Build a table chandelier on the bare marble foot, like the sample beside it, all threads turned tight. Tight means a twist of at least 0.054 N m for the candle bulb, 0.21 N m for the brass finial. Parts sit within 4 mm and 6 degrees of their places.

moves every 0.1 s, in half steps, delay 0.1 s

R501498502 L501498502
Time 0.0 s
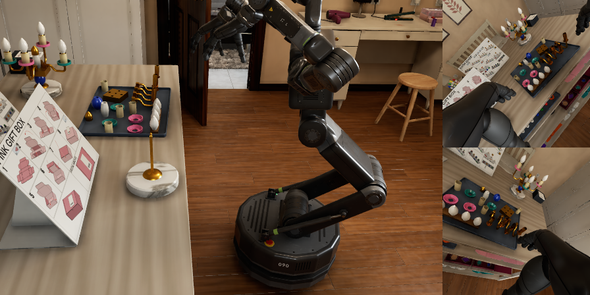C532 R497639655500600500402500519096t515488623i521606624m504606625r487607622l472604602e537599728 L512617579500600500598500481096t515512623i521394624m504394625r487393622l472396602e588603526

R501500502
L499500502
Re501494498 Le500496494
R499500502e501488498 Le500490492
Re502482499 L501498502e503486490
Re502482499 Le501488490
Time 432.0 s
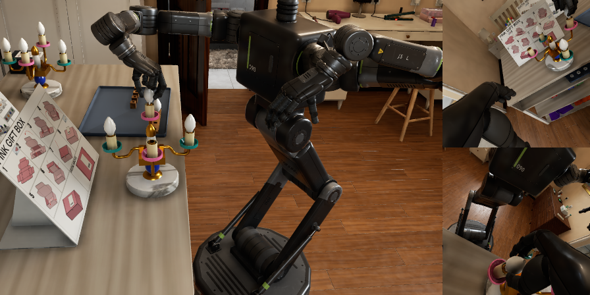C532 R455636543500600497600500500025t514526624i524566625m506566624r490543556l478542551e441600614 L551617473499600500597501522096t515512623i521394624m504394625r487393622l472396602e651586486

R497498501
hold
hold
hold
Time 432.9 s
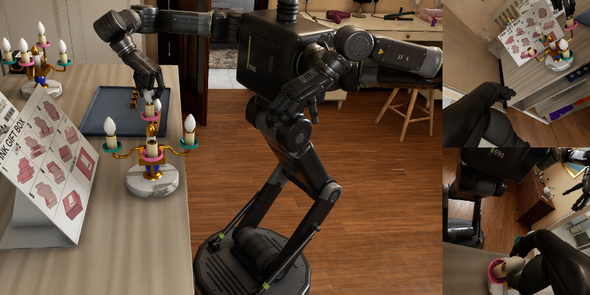C532 R455636542500600497589498455025t514526624i524565625m506566624r490543556l478542551e441601626 L551617473499600500597501522096t515512623i521394624m504394625r487393622l472396602e650586486

R499500504501612496500t502513498m501494499
R499500502499610496500e517474583
R499500502499604496500
R499500502499596497500
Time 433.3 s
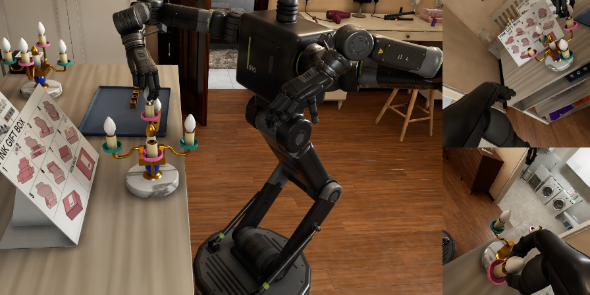C532 R455636543501600497536497407025t514526624i524566625m507566625r490543556l478542551e443596642 L551617473499600500597501522096t515512623i521394624m504394625r487393622l472396602e651586486

R499502502501594498500
R499500502501594496500
R499500502501594496500t503512497
R499502502501598496500
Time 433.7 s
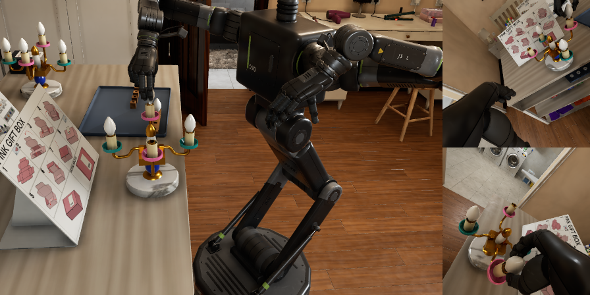C532 R455636543501600497473497404025t514526625i524566625m507566625r490543556l478542551e445591645 L551617473499600500597501522096t515512623i521394624m504394625r487393622l472396602e651586486

R497502501503600499500
R497500501503606499500
R497500501503610497500
R497502501503612497500
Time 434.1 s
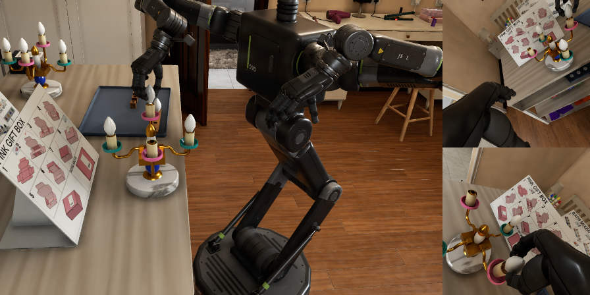C532 R455636543502600496417499445025t515526625i524566625m507566625r490543556l478542551e443586632 L551617473499600500597501522096t515512623i521394624m504394625r487393622l472396602e651586486

R498502499503612497500e507462382
R500502500503612497500e525434386
R499502502503612497500e545404395
R499502502505612497500e562392401
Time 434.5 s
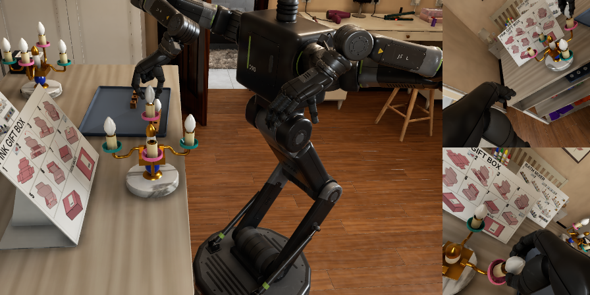C532 R455636543502600495401502517025t515526624i524565625m507566625r490543556l478542551e447574611 L551617473500600500597501522096t515512623i521394624m504394625r487393622l472396602e650586486

R497500501505612497500e568408409
R497500501503614497500e561438419
R496500501501606496500
R496500501501570496500
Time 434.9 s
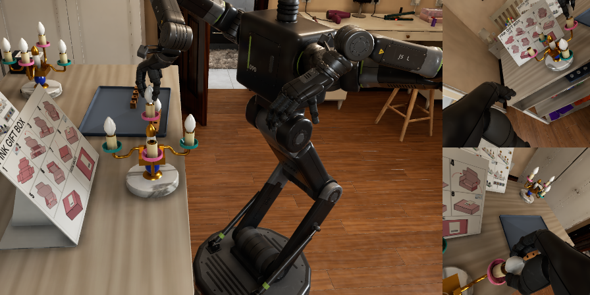C532 R455636542500600496440503580025t515526624i524566625m507566625r490543556l478542551e458561596 L552617473499600500597501523096t515512623i521394624m504394625r487393622l472396602e651586486

hold
hold
hold
R500500500t503514497
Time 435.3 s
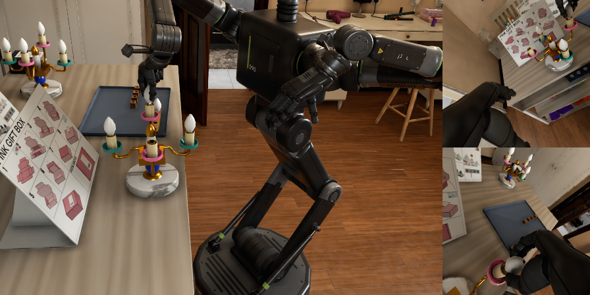C532 R455636543501600496451504587025t515525624i524566625m507566625r490543556l478542551e458562594 L551617473500600500597501522096t515512623i521394624m504394625r487393622l472396602e650586486

Rt501507499i499497500m500497499e506494496
R497500501500496500500t499500500i500499500m500499500
R497500501500488500500t499499500i500501500m500501500
R497502501500478500500t500498500i500501500m500502500
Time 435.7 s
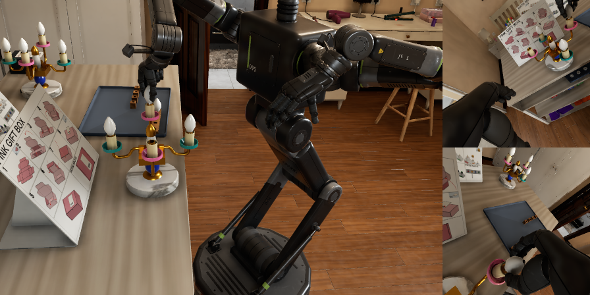C532 R455636543501600497448503585028t515524625i524567625m507566625r490543556l478542551e458561594 L551617473499600500597501522096t515512623i521394624m504394625r487393622l472396602e651586486

R497502501499454502500t500498500i500502500m500503500
R497500501499420504500t500497500i500503500m500503500
R499498502499394504500t500497500i500504500m500503500e491484560
R499498504499384504500t500498500m500503500r500499502l500499501
